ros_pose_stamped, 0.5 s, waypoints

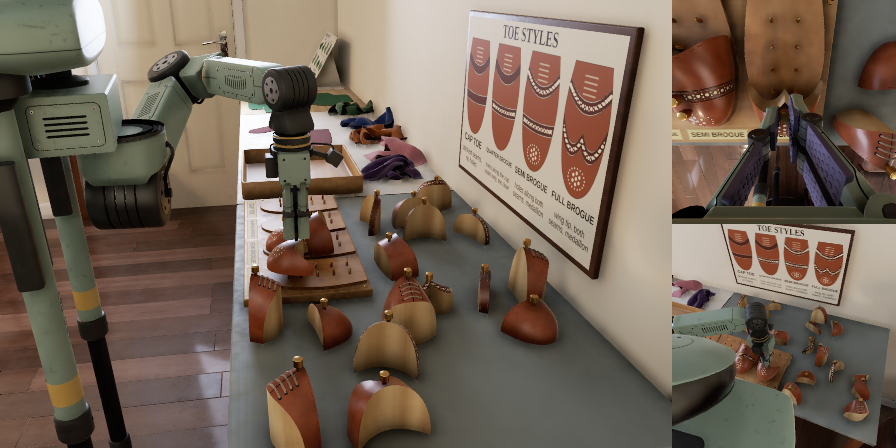R 492 5 915, 0 0 -100, -14 -99 0, 9. Base. Camera 309 -907 1312, 25 89 -39, 96 -28 -1
pose: {position: {x: 0.4924, y: 0.0052, z: 0.9151}, orientation: {x: -0.998, y: 0.070, z: 0.000, w: 0.000}}
gripper: {position: 0.0089}
base: {forward: 0.0000, left: 0.0000, turn_left: 0.000}

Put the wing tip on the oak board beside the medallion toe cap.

pose: {position: {x: 0.4924, y: 0.0052, z: 0.9071}, orientation: {x: -0.998, y: 0.065, z: 0.000, w: 0.000}}
gripper: {position: 0.0002}
base: {forward: -0.0002, left: 0.0003, turn_left: 0.000}
